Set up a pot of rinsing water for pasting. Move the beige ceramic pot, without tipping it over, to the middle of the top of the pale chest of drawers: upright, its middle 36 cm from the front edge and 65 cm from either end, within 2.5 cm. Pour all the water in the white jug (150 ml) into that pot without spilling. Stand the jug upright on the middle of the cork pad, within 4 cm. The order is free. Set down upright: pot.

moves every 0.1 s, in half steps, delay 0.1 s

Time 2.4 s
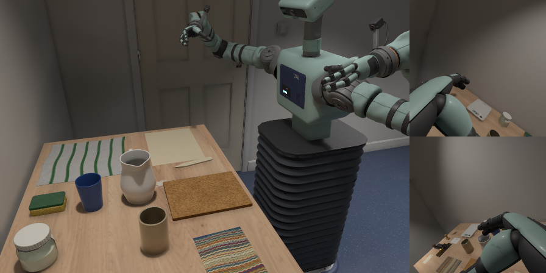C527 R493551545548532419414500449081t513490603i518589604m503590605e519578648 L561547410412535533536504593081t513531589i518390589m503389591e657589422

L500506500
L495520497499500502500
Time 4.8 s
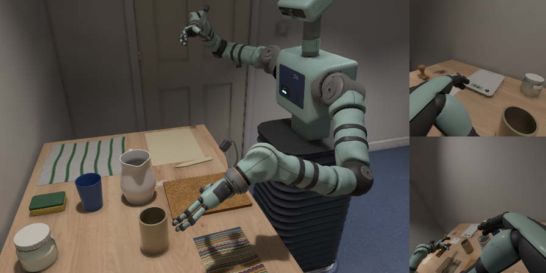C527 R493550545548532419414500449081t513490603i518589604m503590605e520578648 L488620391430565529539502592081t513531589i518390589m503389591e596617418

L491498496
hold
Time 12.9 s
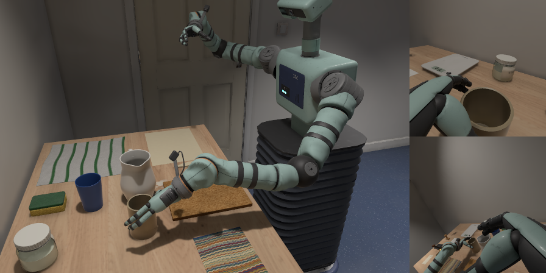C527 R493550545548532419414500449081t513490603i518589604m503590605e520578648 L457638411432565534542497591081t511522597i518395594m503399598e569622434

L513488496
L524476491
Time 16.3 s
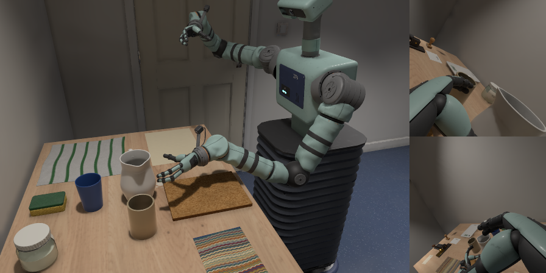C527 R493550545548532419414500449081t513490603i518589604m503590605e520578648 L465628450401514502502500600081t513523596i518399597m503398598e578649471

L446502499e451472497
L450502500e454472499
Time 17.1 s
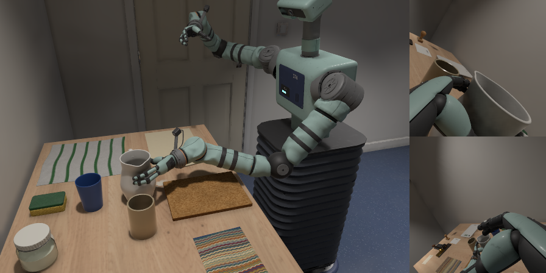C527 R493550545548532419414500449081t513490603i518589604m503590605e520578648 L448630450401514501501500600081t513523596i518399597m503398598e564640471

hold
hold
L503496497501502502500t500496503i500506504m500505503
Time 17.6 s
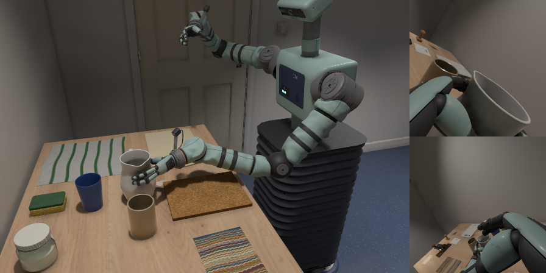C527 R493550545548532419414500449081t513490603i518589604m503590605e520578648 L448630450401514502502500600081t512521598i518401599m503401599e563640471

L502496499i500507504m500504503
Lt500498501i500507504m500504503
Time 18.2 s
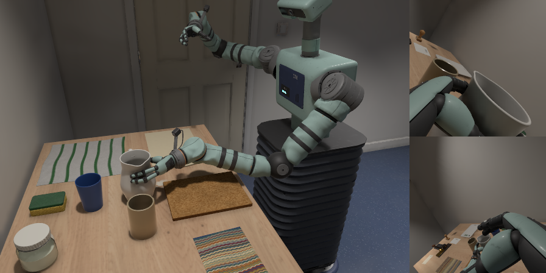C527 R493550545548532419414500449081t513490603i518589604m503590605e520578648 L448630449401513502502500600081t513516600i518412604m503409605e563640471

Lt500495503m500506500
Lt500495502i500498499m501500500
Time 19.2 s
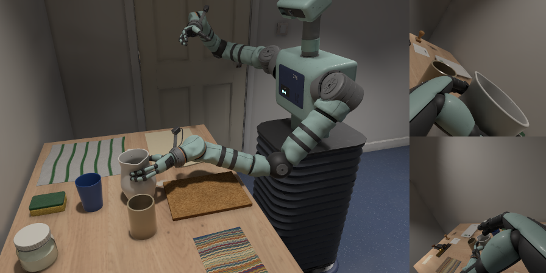C527 R493550545548532419414500449081t513490603i518589604m503590605e520578648 L447628449401514502502500600081t511510603i517414605m503412605e563640471

L504466501
L504476501
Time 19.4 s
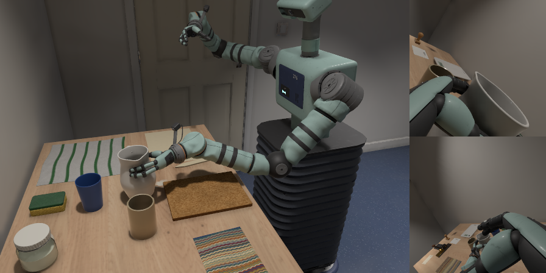C527 R493550545548532419414500449081t513490603i518589604m503590605e520578648 L448625450401514502502500600081t511510603i517414605m503412605e563640471

L504484499
L503490497
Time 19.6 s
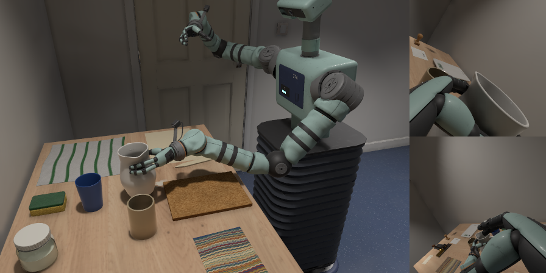C527 R493550545548532419414500449081t513490603i518589604m503590605e520578648 L448623450401514502502500600081t510510603i517414605m503412605e562639471

hold
L504494499t505455501
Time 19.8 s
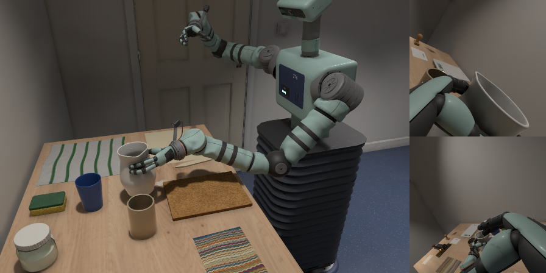C527 R493550545548532419414500449081t513490603i518589604m503590605e520578648 L448622449401514502502500600081t510510603i517414605m503412605e562639471

hold
hold
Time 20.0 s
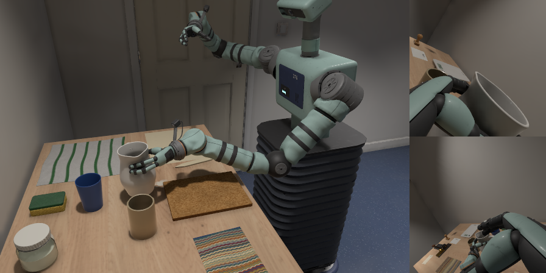C527 R493550545548532419414500449081t513490603i518589604m503590605e520578648 L448622449401514502502500600081t511510603i517414605m503412605e562639471

hold
L506496498504502501500
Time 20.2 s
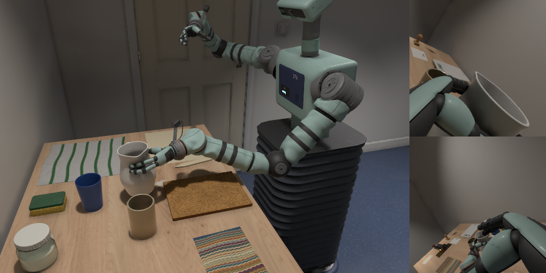C527 R493550545548532419414500449081t513490603i518589604m503590605e520578648 L448622449401513502502500600081t511510603i517414605m503412605e562639471

L509494495507506502500
L514494490513510502500
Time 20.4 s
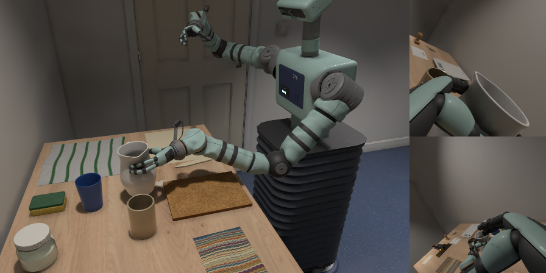C527 R493550545548532419414500449081t513490603i518589604m503590605e520578648 L448622449401513504503498600081t512510603i517414605m503412605e562639471

L517494487520514503500
L522494483522518504500e522506462
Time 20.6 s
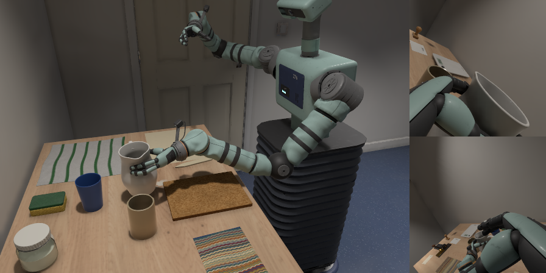C527 R493550545548532419414500449081t513490603i518589604m503590605e520578648 L449622448401512509508492599081t512510603i517414605m503412605e564640469

L525494480524522505500
L525492478527522507500
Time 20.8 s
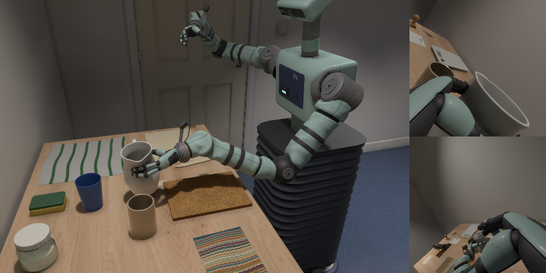C527 R493550545548532419414500449081t513490603i518589604m503590605e520578648 L452622447402509517515484597081t511510603i517414605m503412605e566641466

L524492481529522506500
L524494483526522505500
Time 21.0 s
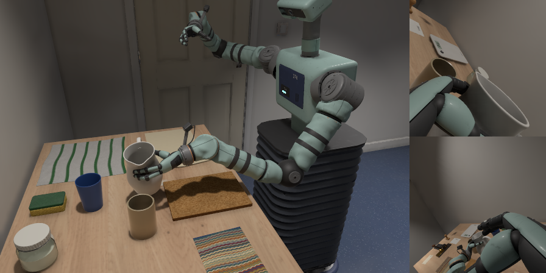C527 R493550545548532419414500449081t513490603i518589604m503590605e520578648 L454621445404505526524474594081t511510603i517414605m503412605e569642461

L524494483526522505500
L524492481526524505500
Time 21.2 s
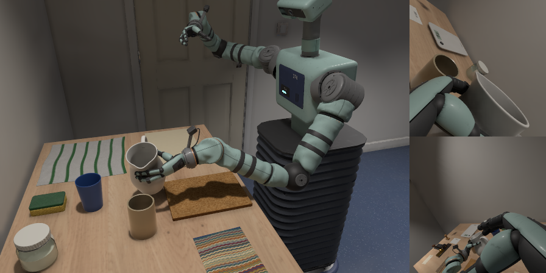C527 R493550545548532419414500449081t513490603i518589604m503590605e520578648 L456621443406500534532465588081t511510603i517414605m503412605e573641456

L524494481526524505500
L522496481526522505500e531474435
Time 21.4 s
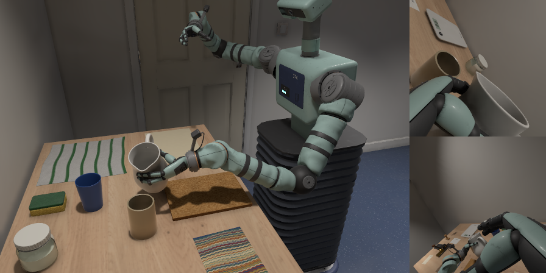C527 R493550545548532419414500449081t513490603i518589604m503590605e520578648 L459621442410494543541457581081t511510603i517414605m503412605e576640449

L522494481528520504500e529468435
L520494482528518504500t505456501i499527502m501524499
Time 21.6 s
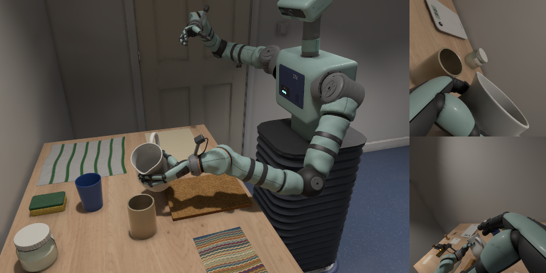C527 R493550545548532419414500449081t513490603i518589604m503590605e520578648 L461620440414488549548450572081t511510603i517414605m503412605e579638442

L516494483530516502500
L509494481530510497500
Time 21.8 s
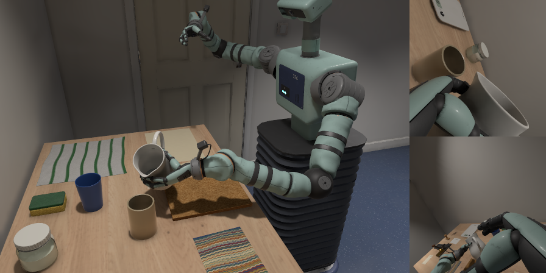C527 R493550545548532419414500449081t513490603i518589604m503590605e520578648 L463620438417481553553444563081t511510603i517414605m503412605e583634436

L505492480530504495500
L501494483530502495500
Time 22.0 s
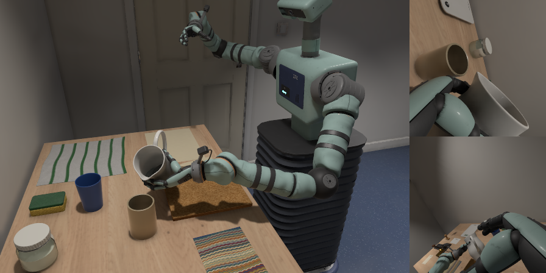C527 R493550545548532419414500449081t513490603i518589604m503590605e520578648 L463619436419476553554436555081t511510603i517414605m503412605e584631432

L498494486529502494500
L499492488527500492500
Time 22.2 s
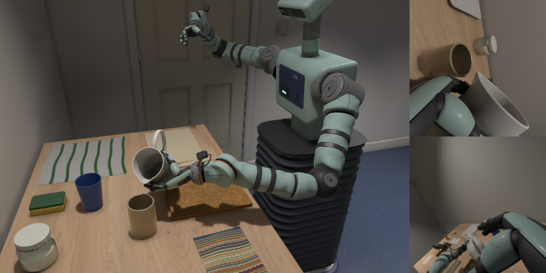C527 R493550545548532419414500449081t513490603i518589604m503590605e520578648 L463619434418472550553429546081t511510603i517414605m503412605e584629431

L499490490526500495500
L501492489522500496500t506456501
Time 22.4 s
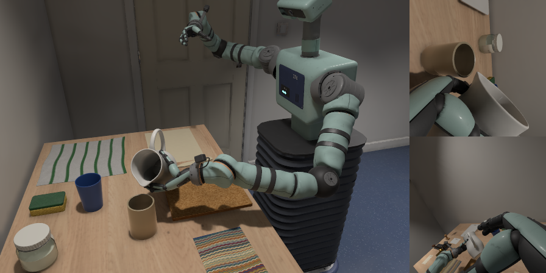C527 R493550545548532419414500449081t513490603i518589604m503590605e520578648 L463619432418469548551424539081t511510603i517414605m503412605e583628430

L502492491515500496500
L501492496512500497500
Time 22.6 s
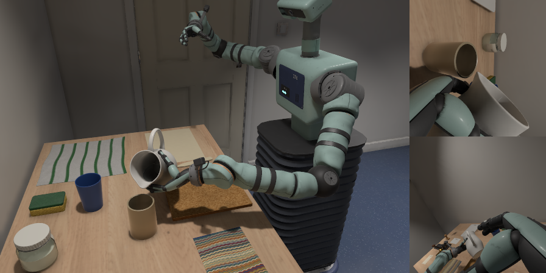C527 R493550545548532419414500449081t513490603i518589604m503590605e520578648 L463618431417467545550420533081t512510603i517414605m503412605e583627429

L501494498508498498500
hold
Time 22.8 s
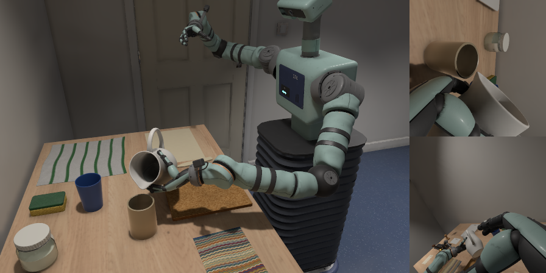C527 R493550545548532419414500449081t513490603i518589604m503590605e520578648 L462618430417466544549418530081t512510603i517414605m503412605e583627429

hold
hold
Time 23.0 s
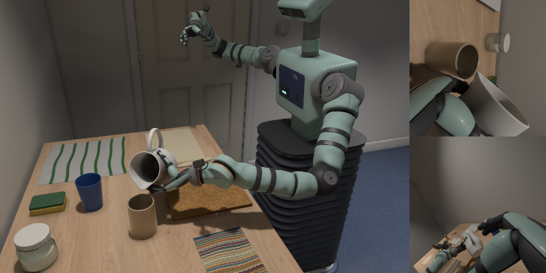C527 R493550545548532419414500449081t513490603i518589604m503590605e520578648 L462618430416466543549418530081t512510603i517414605m503412605e583627429

hold
hold
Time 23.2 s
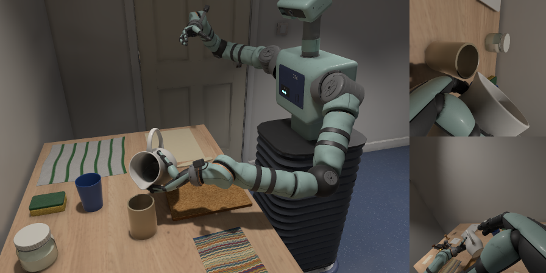C527 R493550545548532419414500449081t513490603i518589604m503590605e520578648 L462618430416466543549418530081t512510603i517414605m503412605e583627429

L501494504
L502494506
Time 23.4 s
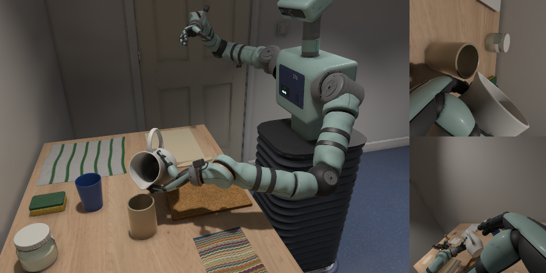C527 R493550545548532419414500449081t513490603i518589604m503590605e520578648 L462618430416466543549418530081t512510603i517414605m503412605e583627429

L503494503
Lt504457501i499526502m501525499
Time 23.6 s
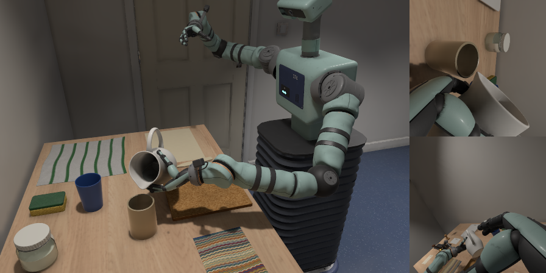C527 R493550545548532419414500449081t513490603i518589604m503590605e520578648 L462618431416466543549418530081t512510603i517414605m503412605e583627429

hold
hold
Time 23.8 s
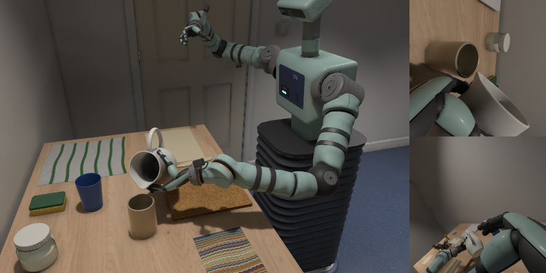C527 R493550545548532419414500449081t513490603i518589604m503590605e520578648 L462618431416466543549418530081t512510603i517414605m503412605e583627429

hold
hold
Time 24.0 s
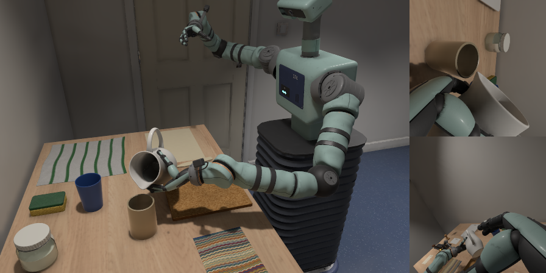C527 R493550545548532419414500449081t513490603i518589604m503590605e520578648 L462618431416466543549418530081t512510603i517414605m503412605e583627429

hold
hold
